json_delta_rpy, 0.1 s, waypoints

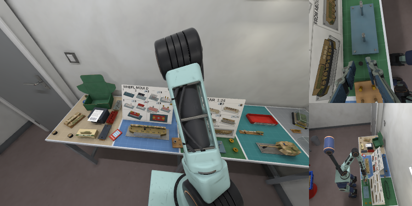R 344 -97 68, 6 -42 -91, -98 -18 1, 29. Base. Head 6 46. Camera 1 144 746, 69 7 -72, 10 -100 0

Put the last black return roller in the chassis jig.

{"arm": {"position": {"x": -0.4, "y": 0.2, "z": -4.2}, "rotation": {"roll": 0.1, "pitch": -0.1, "yaw": 0.1}}, "base": {"forward": 0.3, "left": -0.3, "turn_left": 0.0}, "head": {"pan": 0.0, "tilt": -0.4}}
